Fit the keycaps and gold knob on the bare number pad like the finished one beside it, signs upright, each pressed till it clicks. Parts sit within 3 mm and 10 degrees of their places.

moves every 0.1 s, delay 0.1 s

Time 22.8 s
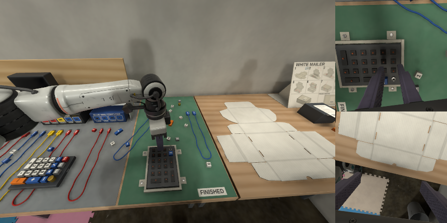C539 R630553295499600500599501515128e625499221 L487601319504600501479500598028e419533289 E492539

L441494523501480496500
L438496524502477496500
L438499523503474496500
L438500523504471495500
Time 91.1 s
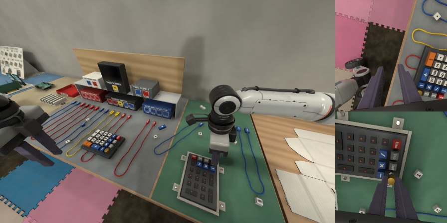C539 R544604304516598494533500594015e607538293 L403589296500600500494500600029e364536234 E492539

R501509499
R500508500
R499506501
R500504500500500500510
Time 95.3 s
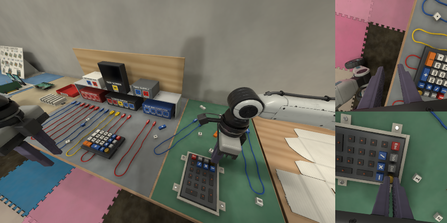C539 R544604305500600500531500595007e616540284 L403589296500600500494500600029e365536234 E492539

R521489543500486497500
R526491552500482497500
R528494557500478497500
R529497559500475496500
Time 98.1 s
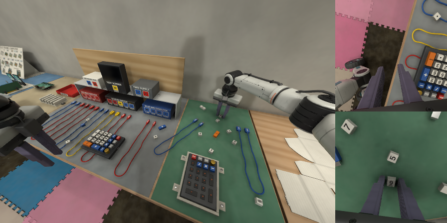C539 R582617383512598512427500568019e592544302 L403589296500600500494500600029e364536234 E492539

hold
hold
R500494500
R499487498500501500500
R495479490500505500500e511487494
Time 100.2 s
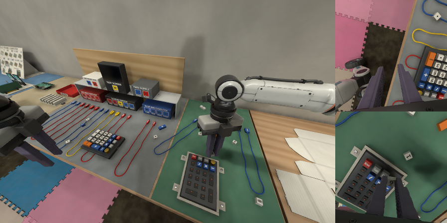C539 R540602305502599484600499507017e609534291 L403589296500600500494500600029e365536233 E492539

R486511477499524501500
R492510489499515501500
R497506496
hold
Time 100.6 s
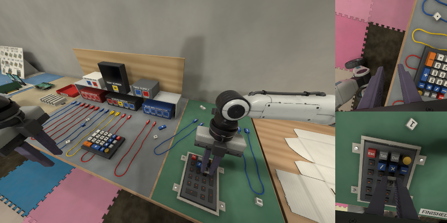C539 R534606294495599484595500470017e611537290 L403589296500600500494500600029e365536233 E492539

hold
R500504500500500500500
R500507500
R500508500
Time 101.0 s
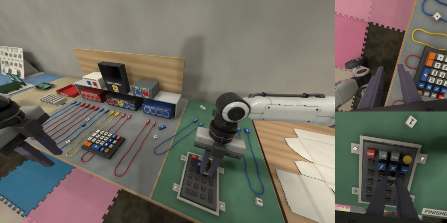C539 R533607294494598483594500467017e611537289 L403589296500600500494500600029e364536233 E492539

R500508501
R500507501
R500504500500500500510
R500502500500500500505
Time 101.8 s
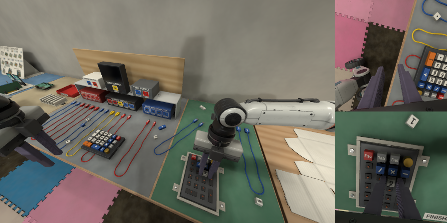C539 R533611294494598483594500467022e611539290 L403589296500600500494500600029e364536233 E492539

R500490500
R500483500501500500500
R500489500505500499500
R500499501509500497500
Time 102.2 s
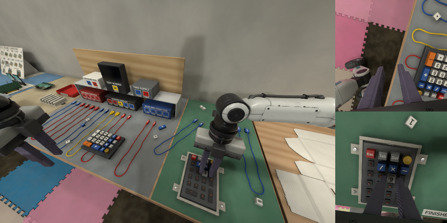C539 R533607294494599485594500467022e611537289 L403589296500600500494500600029e364536233 E492539

R500503501510500496500
R500504501510500496500
hold
R500500500502500500500
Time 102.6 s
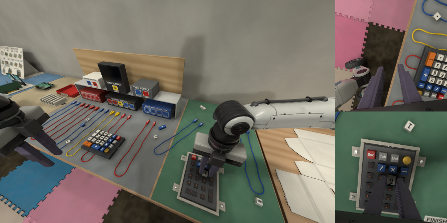C539 R533608294500600499594500467022e609536291 L403589296500600500494500600029e364536233 E492539

R500500500
R500500500500500500486
hold
hold
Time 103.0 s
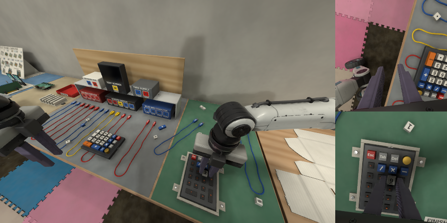C539 R533608294500600500594500467022e609536291 L403589296500600500494500600029e364536233 E492539

hold
hold
hold
R500502500
R500506500
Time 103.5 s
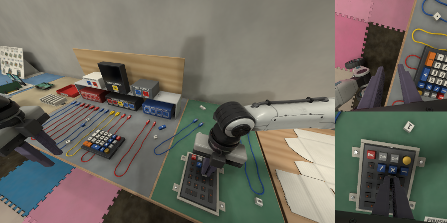C539 R533608294500600500594500467007e609536291 L403589296500600500494500600029e364536233 E492539

R500507500
R500507500
R500509500
R500511500
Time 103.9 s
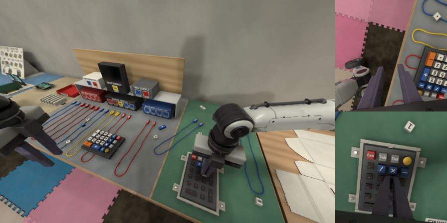C539 R533609294500600500594500467007e609537291 L403589296500600500494500600029e364536234 E492539

R500513500
hold
hold
R500503500
R501495500499500500521e501494499
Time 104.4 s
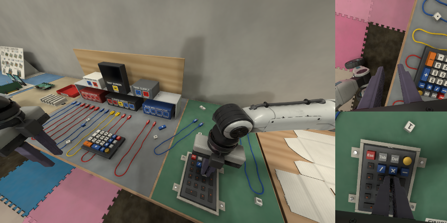C539 R533609295500600500594500467007e609537292 L403590296500600500494500600029e365536234 E492539

R500490502500496500500
R500489506501491500500
R501491517500483500500
R502492528500475500500
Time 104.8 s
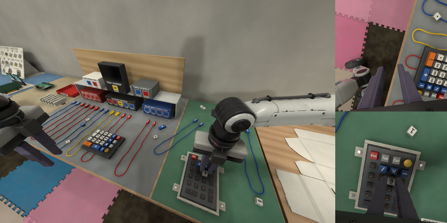C539 R534606296500600500597500476027e608535291 L403589296500600500494500600029e364536234 E492539

R503493540500465500500
R503496549500456500500
R504499555501452500500e489499508
R504502557501452499500e487497510
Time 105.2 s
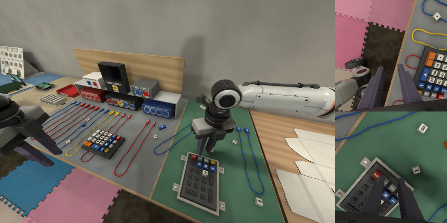C539 R535603315500600499595501532028e607535292 L403589296500600500494500600029e364536233 E492539

R504505556501452499500
R503508554501452500500
R503512546501458500500
R502515535502466500500
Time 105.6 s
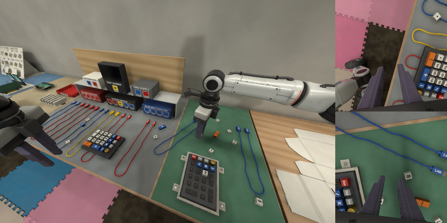C539 R536606338500600499552501586028e600535297 L403589296500600500494500600029e364536233 E492539

R501514522502476500500
R501511511501485500500
R500507504501492500500
R500504501
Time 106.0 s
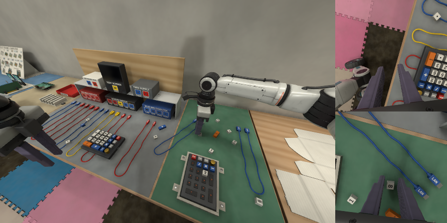C539 R537611346500600499522501598028e596538300 L403589296500600500494500600029e364536233 E492539

hold
hold
R500509499
R500516499500499500500
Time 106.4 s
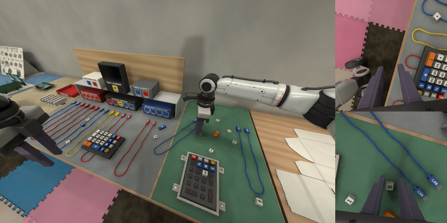C539 R537612346500600500521500598028e596539300 L403589296500600500494500600029e364536233 E492539

R500515500e498504501
R500509500e500500500
hold
hold
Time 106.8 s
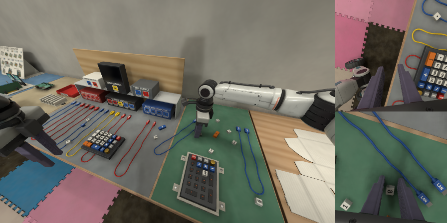C539 R537618346500600500520500598028e596541300 L403590296500600500494500600029e364536233 E492539

hold
hold
R500500500500500500472
hold
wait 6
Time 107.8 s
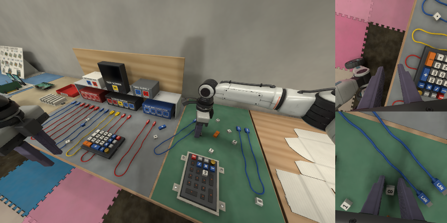C539 R537617346500600500520500598028e596540300 L403589296500600500494500600029e364536233 E492539

hold
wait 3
R500495500
R500489499
R498482493
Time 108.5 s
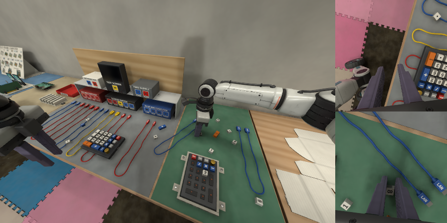C539 R537616346500600500520500598017e596540300 L403589296500600500494500600029e364536233 E492539

R495478484
R491478469
R487481455499499500500
R485486444499498500500e509490494
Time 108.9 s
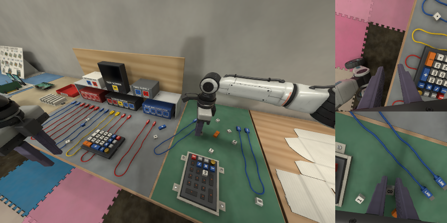C539 R535608339500600501520499598017e599536298 L403589296500600500494500600029e364536233 E492539

R484491439
R484497440499499500500
R485501444
R487504454498499500500
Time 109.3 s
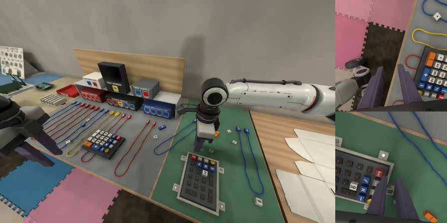C539 R528604314500600501518499598017e601534297 L403590296500600500494500600029e364536233 E492539

R489506464
R493507477499499500500
R496507488
R498504495
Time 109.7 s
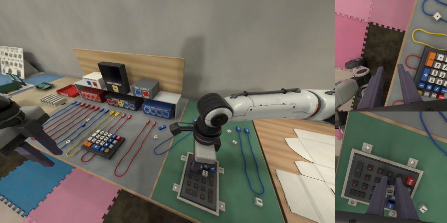C539 R524606298500600500517500599017e599535298 L403590296500600500494500600029e364536233 E492539

hold
hold
R500504499500499500500
R500508499500498500500
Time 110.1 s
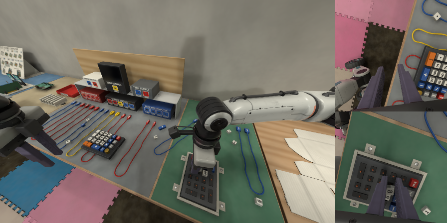C539 R523607297500600500517500599017e598536299 L403590296500600500494500600029e364536233 E492539

R500509500
R500507500
R500506500
R500504500500500500510
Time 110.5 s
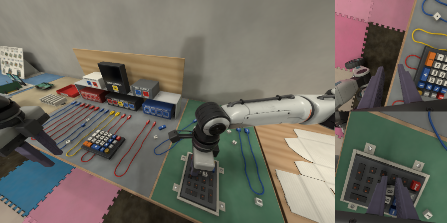C539 R523610297500600500515500599017e598538299 L403590296500600500494500600029e364536233 E492539

R500502500500500500505
hold
hold
hold
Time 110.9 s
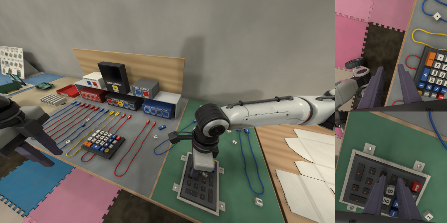C539 R523611297500600500515500599024e598538299 L403590296500600500494500600029e364536233 E492539

hold
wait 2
R500492500
R501486500
R508491499e508492495
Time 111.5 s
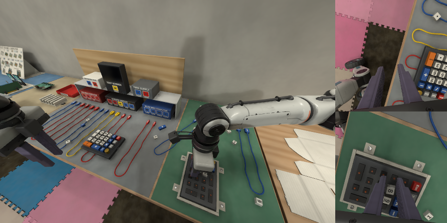C539 R523610297500600500515500599022e598538299 L403590296500600500494500600029e364536233 E492539

R515500498 Le500503501
R512503498
hold
hold
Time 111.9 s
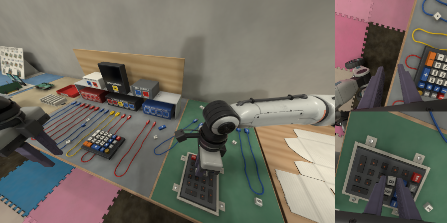C539 R528609296500600500515500599022e603537296 L403590296500600500494500600029e364536234 E492539

R499500500500500500486
hold
hold
R500500500
hold
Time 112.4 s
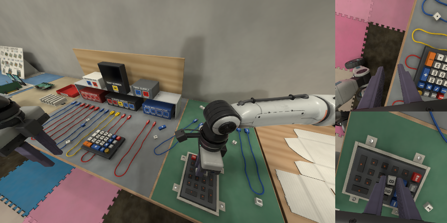C539 R527608296500600500515500599022e603537296 L403590296500600500494500600029e364536234 E492539

hold
hold
R500503500
R500505500
R500504500500502500500
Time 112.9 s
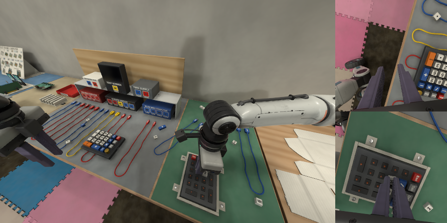C539 R528609296500600500515500599006e603537296 L403590296500600500494500600029e364536234 E492539

R500503500500505500500
R500504500
hold
R500506500
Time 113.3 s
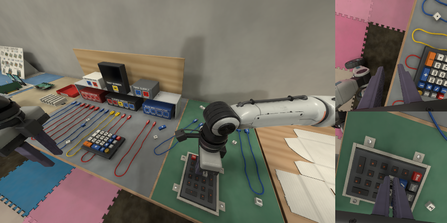C539 R528609296500600500519500598006e603537296 L403590296500600500494500600029e364536234 E492539

R500508500
R500511500
R500513500
R500514500
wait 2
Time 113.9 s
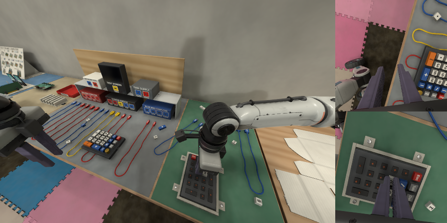C539 R528610297500600501519499598006e603538296 L403590297500600500494500600029e365537234 E492539

R500503500
R500495501499500500522
R501489503500501500500e501491499
R504486506501503501500
R511486517500505500500
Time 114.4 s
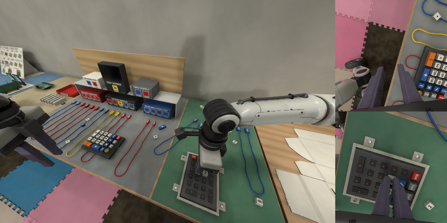C539 R528607296500600500520500598006e603536296 L403589296500600500494500600029e364536233 E492539

R518486529500507500500
R525488541500510500500
R530491550500512500500
R533494555500515500500
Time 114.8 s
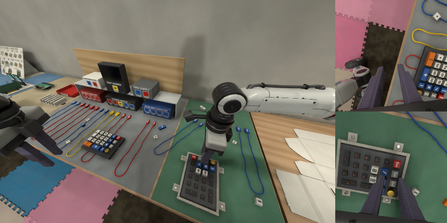C539 R535602308500600500530500595028e608534291 L403590296500600500494500600029e364536234 E492539

R534497556501517500500
R534499557501520499500e500499500
R535501558501521499500e494496505
R534504558501520499500
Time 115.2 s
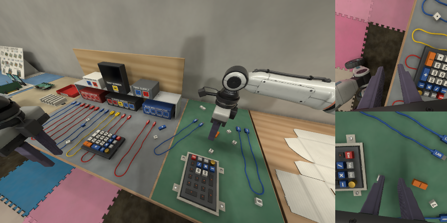C539 R549600332499600499554501584028e611534289 L403590296500600500494500600029e364536234 E492539

R534507557501519499500
R533511555501516499500
R531514553501513500500
R525517544502511500500
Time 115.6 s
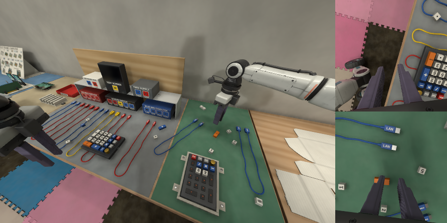C539 R564602357500600499575501566028e605535294 L403589296500600500494500600029e364536234 E492539

R519519533502509499500
R511518520501506499500
R504514510501503499500
R500508504
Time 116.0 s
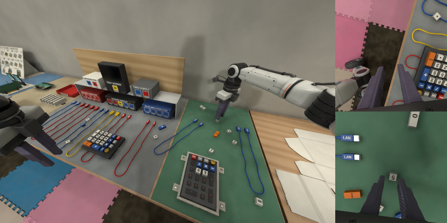C539 R573609371499600499583501556028e596539300 L403589296500600500494500600029e364536234 E492539

hold
hold
hold
R500510500
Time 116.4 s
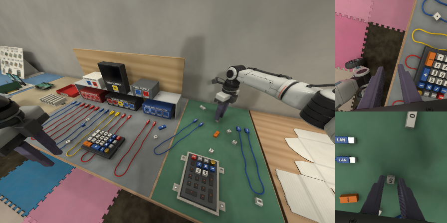C539 R573611372500600500583500555028e595539300 L403589296500600500494500600029e364536234 E492539

R499518500500501500500
R499516500
R500508500
R500503500
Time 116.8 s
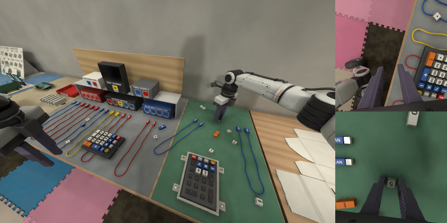C539 R573617372500600500584500554028e594542300 L403589296500600500494500600029e364536233 E492539

R500501500
hold
R500500500500500500472
hold
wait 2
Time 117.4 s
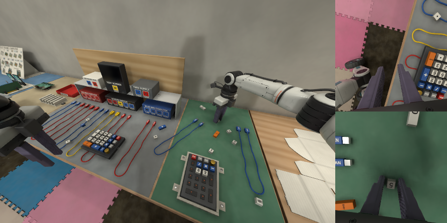C539 R573618372500600500584500554028e595542301 L403589296500600500494500600029e364536234 E492539

hold
hold
hold
hold
R500495500e501494499
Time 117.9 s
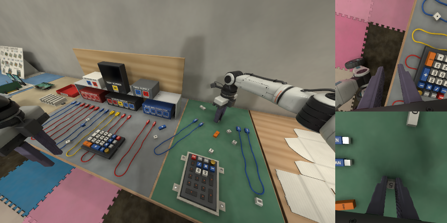C539 R573618372500600500584500554017e595542301 L403589296500600500494500600029e364536234 E492539

R499488498500499500500
R496480493500497500500
R491476484500493500500
R483475470500486500500
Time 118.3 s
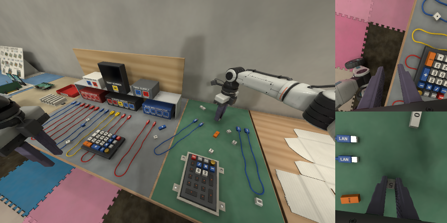C539 R572613371500600500583500556017e596540300 L403590296500600500494500600029e364536234 E492539

R475478458499480500500
R470483449499472500500e522491484
R468487445499464500500e520493484
R467491442499457500500e515495487
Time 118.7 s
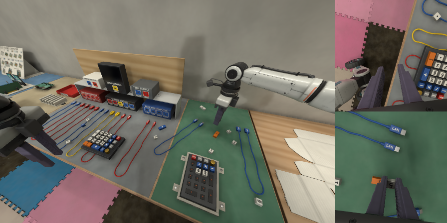C539 R561603351501600501557498582017e607536293 L403590296500600500494500600029e364537234 E492539

R466494442498451500500e510497491
R466497442498447500500e504499496
R466498442498445500500e501498499
R466501442498445500500
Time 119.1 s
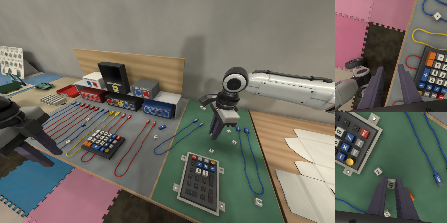C539 R547600326501600501487499599017e612534289 L403590296500600500494500600029e364536234 E492539

R465503442499447500500
R467505444499453500500
R469508448498460500500
R474511458498468501500
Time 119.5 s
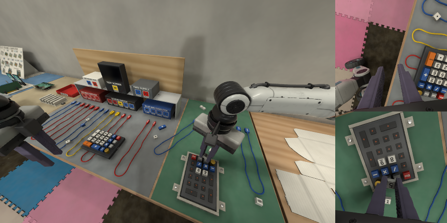C539 R533601302501600501423500564017e608533292 L403589296500600500494500600029e364536234 E492539

R480512468499475501500
R488511480499483501500
R494509490500490500500
R498506496
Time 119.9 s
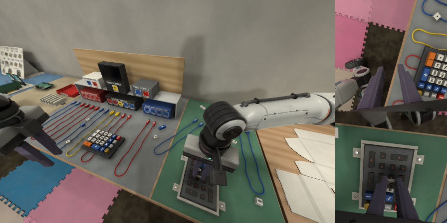C539 R526606290500600500406500535017e601536297 L403589296500600500494500600029e365536234 E492539

R499502499500499500500e499498501
Re501497500
hold
hold
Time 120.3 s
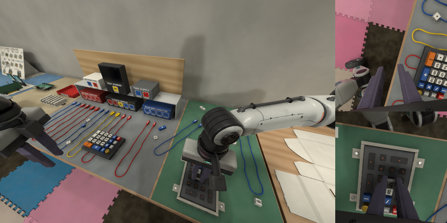C539 R525608289500600500406500533017e600537298 L403591296500600500494500600029e364537234 E492539

hold
R501503501
R501506501
R501508501
R500508500
